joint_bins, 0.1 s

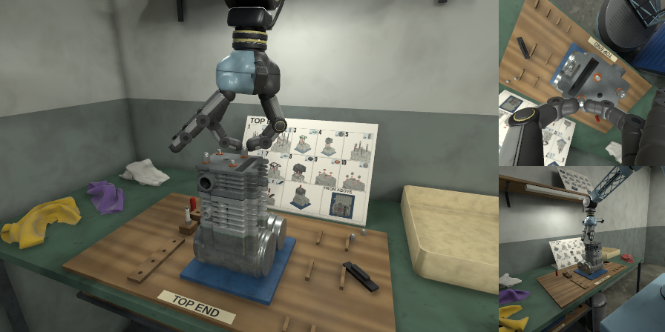R joints 58 29 58 100 -23 67 -121, 655 -147 285, -4 6 -100, -61 79 7, 7, tips 0 -17 159, 30 125 157, 0 13 160, -30 124 157. Torso joints 455. Base. Camera 204 -407 442, 82 45 -35, 48 -88 -1

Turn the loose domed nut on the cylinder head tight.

125 125 121 128 135 126 151 7 128 128 128 128 128 128 128 127 128 128 128 128 128 128 128 128
